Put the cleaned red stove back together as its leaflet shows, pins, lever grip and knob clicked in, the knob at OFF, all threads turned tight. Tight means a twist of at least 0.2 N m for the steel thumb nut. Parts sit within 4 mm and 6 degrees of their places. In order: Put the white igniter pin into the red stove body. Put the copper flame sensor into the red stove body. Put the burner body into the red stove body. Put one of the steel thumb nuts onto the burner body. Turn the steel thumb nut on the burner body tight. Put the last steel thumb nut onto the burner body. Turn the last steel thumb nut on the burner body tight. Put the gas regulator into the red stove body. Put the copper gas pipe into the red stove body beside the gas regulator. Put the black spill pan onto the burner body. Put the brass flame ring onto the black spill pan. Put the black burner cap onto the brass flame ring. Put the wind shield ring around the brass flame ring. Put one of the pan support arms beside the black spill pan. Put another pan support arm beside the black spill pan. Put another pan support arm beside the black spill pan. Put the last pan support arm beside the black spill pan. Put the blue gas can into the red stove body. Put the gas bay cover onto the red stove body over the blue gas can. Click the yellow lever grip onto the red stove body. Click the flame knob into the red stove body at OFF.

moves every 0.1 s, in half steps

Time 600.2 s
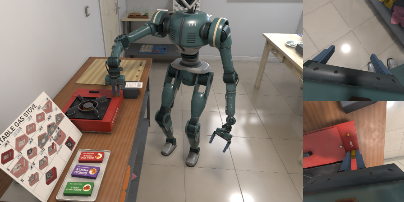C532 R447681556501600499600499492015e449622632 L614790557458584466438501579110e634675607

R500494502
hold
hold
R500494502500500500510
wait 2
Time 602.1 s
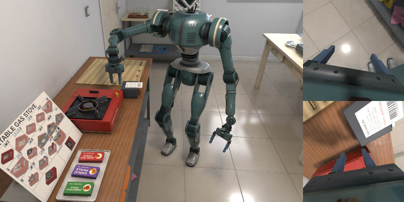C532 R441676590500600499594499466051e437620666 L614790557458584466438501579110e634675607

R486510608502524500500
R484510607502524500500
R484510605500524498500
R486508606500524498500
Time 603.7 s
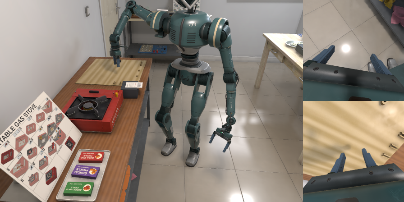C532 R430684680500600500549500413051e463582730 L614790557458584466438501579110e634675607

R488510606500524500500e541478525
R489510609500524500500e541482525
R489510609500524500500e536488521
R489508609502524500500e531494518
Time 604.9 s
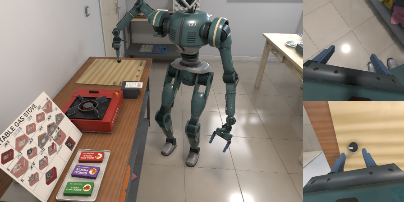C532 R424689741500600500503500400051e479583741 L614790557458584466438501579110e633675607

R500500502
hold
hold
hold
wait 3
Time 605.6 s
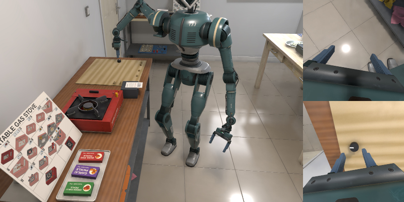C532 R424689742500600500503500400051e479583741 L614790557458584466438501579110e633675607

R503528497500512500500
R508552494500520500500
R506558493500516500500
R502544499
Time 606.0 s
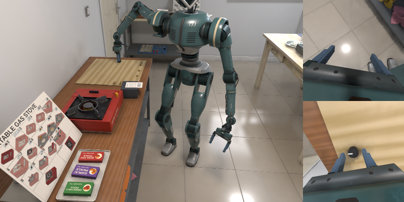C532 R425699741500600500493500400051e475587740 L614790557458584466438501579110e633675607

R500524500
hold
hold
R500500500500500500460
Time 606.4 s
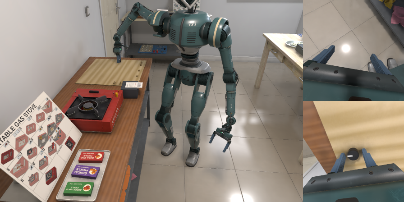C532 R425701741500600500493500400051e474589740 L614790557458584466438501579110e633675607

R500500500500500500460
R500500500500500500460
R500500500500500500462
hold
hold
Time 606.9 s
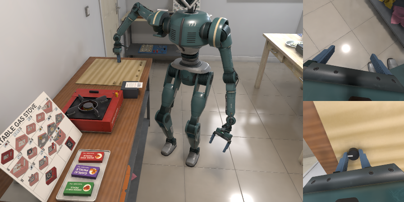C532 R425701741500600500493500400032e474589740 L614790557458584466438501579110e633675607

hold
hold
R501482480500488500500
R502466457500476500500
R504468441500468500500
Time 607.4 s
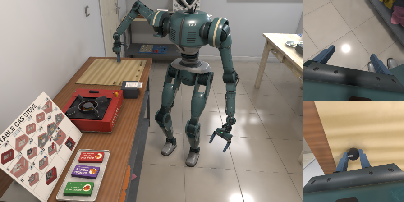C532 R425696735500600500504500400032e475585739 L614790557458584466438501579110e633675607

R504480433500464500500
R503488429500462500500
R505490429500462500500
R505490429498462500500
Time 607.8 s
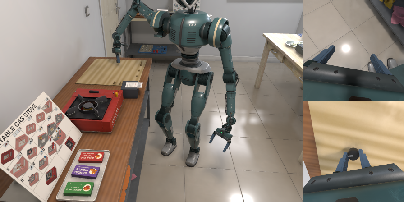C532 R426694720500600501531501405032e473582737 L614790557458584466438501579110e633675607

R505490431498462500500
R505490431500462500500e489502493
R507490432500462500500
R507490430500462500500
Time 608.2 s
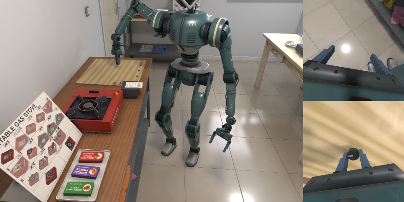C532 R427692708500600500554500416032e471581736 L614790557458584466438501579110e634675607

R505490429500460500500
R505490429500462500500
R507490432500462500500
R509490432500462500500
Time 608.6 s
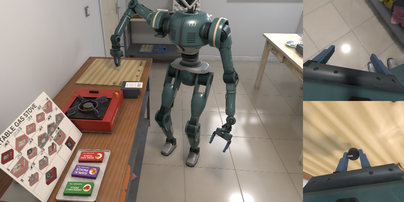C532 R429689691500600500577500437032e466582733 L614790557458584466438501579110e634675607

R507490430500462500500
R507490430500462500500
R509490432500462500500
R509490432500462498500
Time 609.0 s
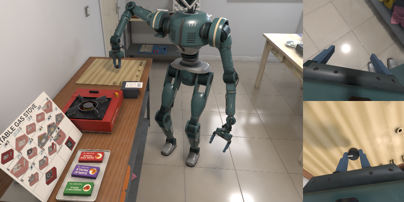C532 R431688678500600500591500457032e461585730 L614790557458584466438501579110e634675607

R509490432500462500500
R509490430500462500500
R509490430500462500500
R509490430500462500500
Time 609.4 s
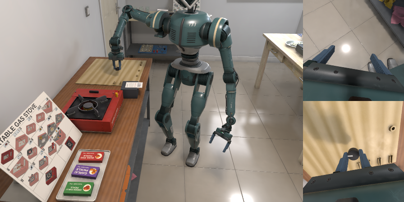C532 R433685662500600500599500488032e455591724 L614790557458584466438501579110e634675607

R509490430500462500500
R511490431500462500500
R511490431500462500500
R511490431500462500500
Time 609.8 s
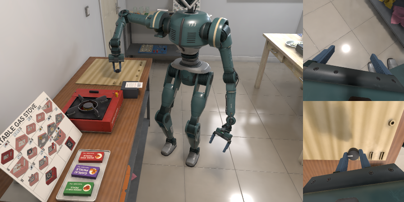C532 R435683649500600500599500512032e448598717 L614790557458584466438501579110e634675607

R511490431500462500500
R511490431500462500500
R511492431500462500500
R511492431500462500500
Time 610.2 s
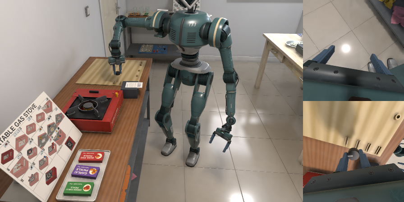C532 R438681633500600500590500543032e442606707 L614790557458584466438501579110e634675607

R511490431500462500500
R513490431500462500500e480524441
R513490431500462500500e482522440
R513490431500462500500e485520436
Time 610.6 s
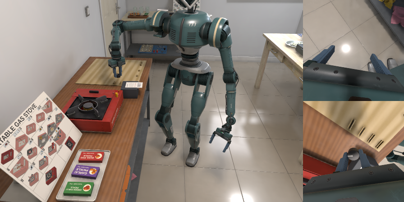C532 R441679618500600500575500566032e438612695 L614790557458584466438501579110e634675607

R513492431500462500500e487520435
R513492431500462500500
R515492432500462500500
R515492432500462500500
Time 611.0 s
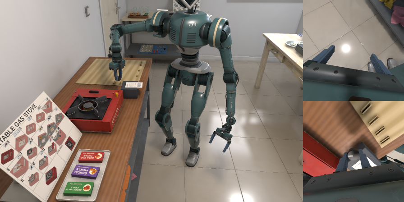C532 R444677604500600500554500584032e436616680 L614790557458585466438501579110e634675607

R515492432500462500500
R515492432500462500500
R515490432498462500500
R515492432498462500500
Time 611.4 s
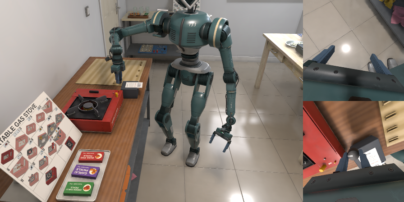C532 R447675589500600500528500596032e436618666 L614790557458584466438501579110e634675607

R515492432500462500500
R517492432500462502500
R517494432500462502500
R515502440500466500500
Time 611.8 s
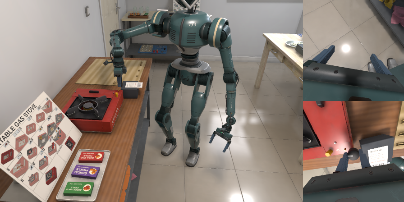C532 R451674575500600500500500600032e439619652 L614790557458584466438501579110e634675607

R512512451500472500500
R505510470
hold
R500500500498500500500
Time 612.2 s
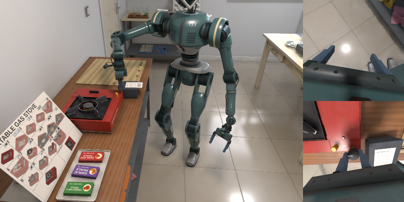C532 R452675570499600500491500600032e442619645 L614790557458584466438501579110e634675607

hold
hold
hold
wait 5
R488506499502496499500
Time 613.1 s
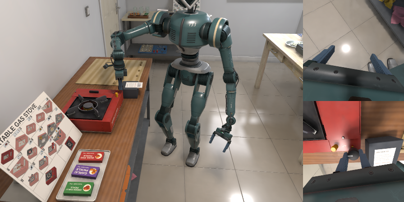C532 R452676570500600500491500600032e441619645 L614790557458584466438501579110e634675607

R478512497502494499500
R480514497
R488514499500498500500
R494516500
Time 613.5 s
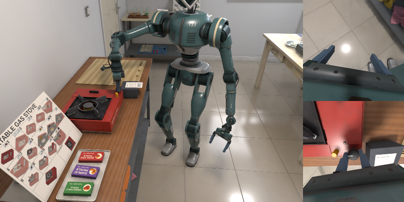C532 R448679570501600501488499599032e442620645 L614790557458584466438501579110e634675607

R498516500
R500510500
R500504500
hold
hold
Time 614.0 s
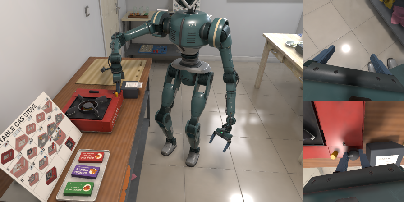C532 R448680570501600501488499599032e442621645 L614790557458584466438501579110e634675607

R500508500
R500518500
R500524500
R500530500
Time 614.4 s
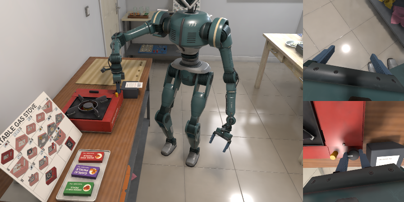C532 R448681570500600500488500599032e442622645 L614789557458584466438501579110e634675607

R500532502
hold
hold
R500514500e500498500
R498500500e498490500
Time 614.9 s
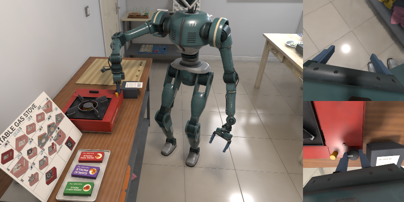C532 R448681570500600500488500599032e442621645 L614790557458584466438501579110e634675607

R498498500
R498496500
hold
hold
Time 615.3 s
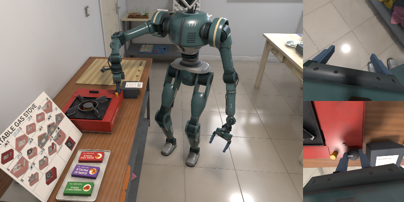C532 R448681570501600501488499599032e442620644 L614790557458584466438501579110e634675607

R500494500
R500492500
R500502500
R500516500
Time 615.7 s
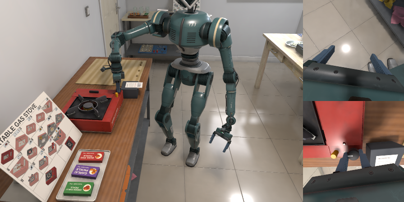C532 R448680570501600501488499599033e442620645 L614790557458584466438501579110e634675607

R500524500
R498524500
R498526501
R496526501
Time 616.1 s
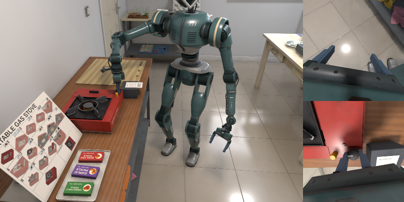C532 R448681570501600500488500599033e442621645 L614790557458584466438501579110e634675607

hold
R498526500
hold
R500526498
R500526500
R502526500
R501526502
hold
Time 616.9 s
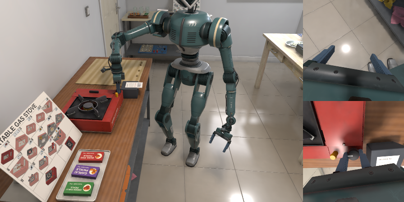C532 R448681570500600500488500599033e442621645 L614790557458584466438501579110e634675607

R499526504
R497526503
R498526501
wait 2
R498512500
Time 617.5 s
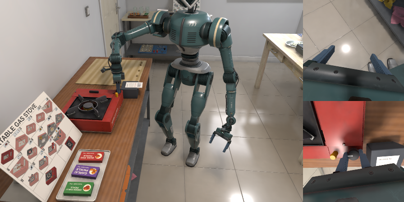C532 R448681570501600500488500599033e442621645 L614790557458584466438501579110e634675607

R498500500
R500496500
hold
hold
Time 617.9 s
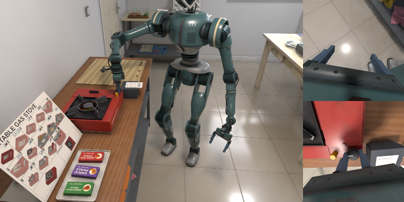C532 R448681570501600501488499599033e442621645 L614790557458584466438501579110e634675607

hold
R498496500
R500492500
R500498500
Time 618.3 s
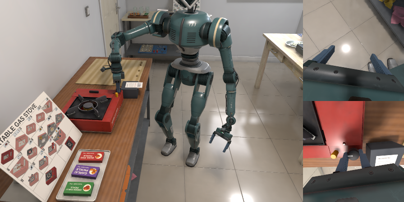C532 R448680570501600501488499599033e442620645 L614790557458584466438501579110e634675607

R500508500
R500518500
R500518500
hold
